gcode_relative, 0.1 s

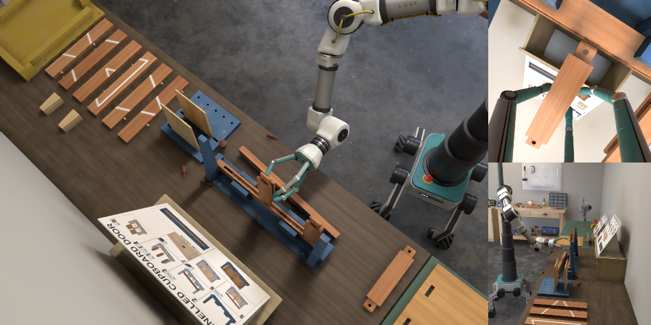R 616 -560 1000, 95 -30 -1, 30 95 1, 49, tips 0 -45 203, 22 10 200, -21 11 200. Base. Camera 955 -377 2255, -29 -23 -93, -45 89 -8

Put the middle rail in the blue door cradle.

G91 G1 X-0.5 Y0.2 Z-6.1 A0.0 B0.0 C0.0 S33.9
